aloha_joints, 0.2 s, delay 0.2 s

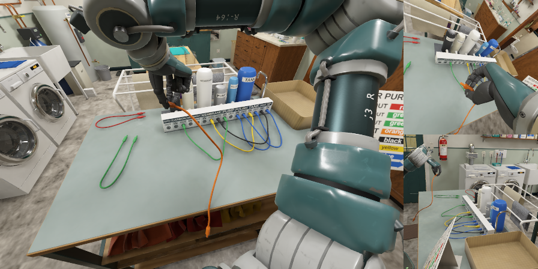R joints 146 44 -115 117 -82 105 -62, 445 -182 1178, 5 4 -100, 54 -84 -1, 9, tips 15 36 123, 24 60 124, 6 60 125, -10 43 55, -22 42 51. Torso joints 654. Base. Head -36 43. Camera 120 -52 1381, 59 -43 -68, -59 -81 0
[2.557, 0.767, -2.005, 2.042, -1.429, 1.826, -1.082, 0.09, 0.015, 0.036, 0.123, 0.024, 0.060, 0.124, 0.006, 0.060, 0.125, -0.010, 0.043, 0.055, -0.022, 0.042, 0.051, 0.654, 0.000, 0.000, 0.000, -0.627, 0.749]

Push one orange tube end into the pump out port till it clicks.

[2.554, 0.762, -2.004, 2.031, -1.431, 1.826, -1.089, 0.00, 0.017, 0.052, 0.118, 0.022, 0.052, 0.122, 0.006, 0.051, 0.121, -0.010, 0.042, 0.056, -0.022, 0.042, 0.051, 0.654, 0.000, 0.000, 0.000, -0.626, 0.749]
